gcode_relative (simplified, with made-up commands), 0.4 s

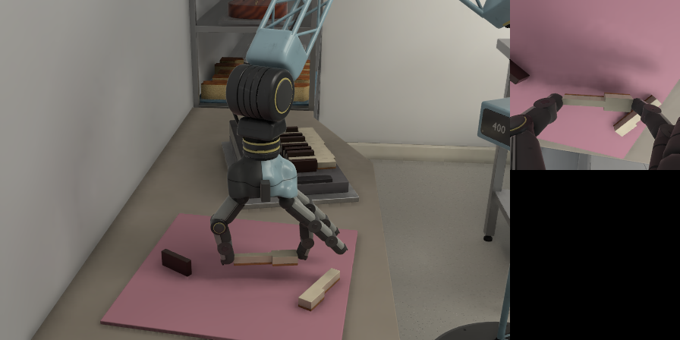R 736 15 65, -1 1 -100, -95 31 1, 105, tips 0 -61 177, 30 126 156, 0 67 178, -30 126 155. Base. Camera 1117 880 610, -36 -85 -39, -92 39 0

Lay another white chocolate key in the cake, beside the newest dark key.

G91 G1 X-41.4 Y-48.4 Z48.4 A0.2 B0.3 C0.9 S90.1
